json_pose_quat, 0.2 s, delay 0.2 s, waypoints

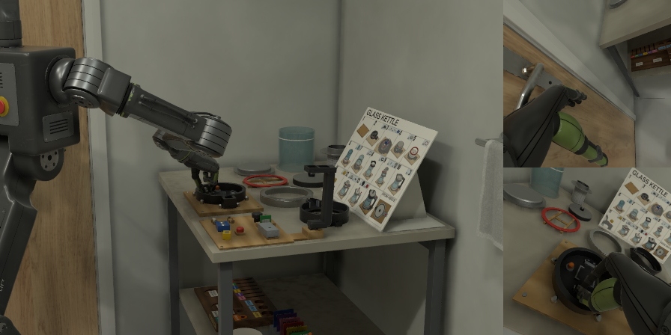R 516 -258 37, 20 4 -98, 67 -74 11, 0, tips 16 35 125, 17 54 125, 6 45 63, -10 43 56, -22 42 51. L 443 285 115, -2 3 -100, -97 23 2, 96, tips 15 12 123, 21 -106 124, 4 -106 125, -13 -107 122, -28 -104 102. Base. Camera -1308 -1301 623, 87 43 -24, 44 -90 0
{"right": {"position": [0.516, -0.258, 0.037], "rotation": [0.018, 0.926, 0.362, 0.103], "gripper": 0.000, "thumb": [0.016, 0.035, 0.125], "index": [0.017, 0.054, 0.125], "middle": [0.006, 0.045, 0.063], "ring": [-0.010, 0.043, 0.056], "little": [-0.022, 0.042, 0.051]}, "left": {"position": [0.443, 0.285, 0.115], "rotation": [0.003, -0.622, 0.783, 0.016], "gripper": 0.096, "thumb": [0.015, 0.012, 0.123], "index": [0.021, -0.106, 0.124], "middle": [0.004, -0.106, 0.125], "ring": [-0.013, -0.107, 0.122], "little": [-0.028, -0.104, 0.102]}, "base": [0.000, 0.000, 0.000]}

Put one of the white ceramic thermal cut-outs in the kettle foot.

{"right": {"position": [0.517, -0.257, 0.036], "rotation": [0.030, 0.928, 0.364, 0.073], "thumb": [0.018, 0.047, 0.120], "index": [0.018, 0.043, 0.121], "ring": [-0.011, 0.042, 0.056], "little": [-0.021, 0.041, 0.051]}, "left": {"rotation": [0.000, -0.623, 0.783, 0.012]}, "base": [0.000, 0.000, -0.001]}
